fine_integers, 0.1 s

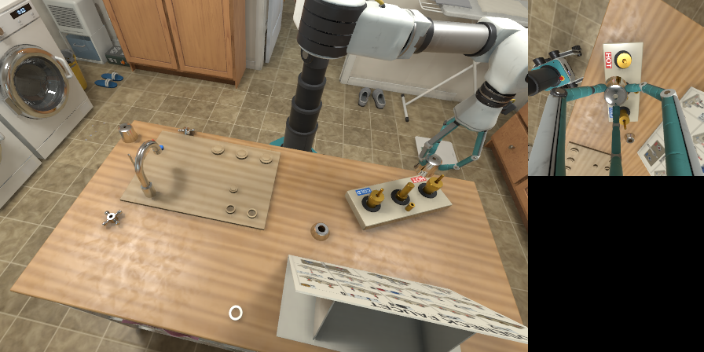R 594 -103 171, -1 -1 -100, 64 -77 0, 41, tips 0 -28 199, 22 14 199, -23 13 199. Base. Camera 699 -757 698, -47 36 -81, 55 83 5
59357,-10296,17120,29486,10650,-214,4070,0,-2777,19892,2247,1361,19910,-2252,1340,19900,0,0,0

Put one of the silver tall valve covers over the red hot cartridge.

62816,-6076,17786,29160,11403,-110,2586,0,-1206,19491,68,134,19210,-199,148,19243,-4,-7,0
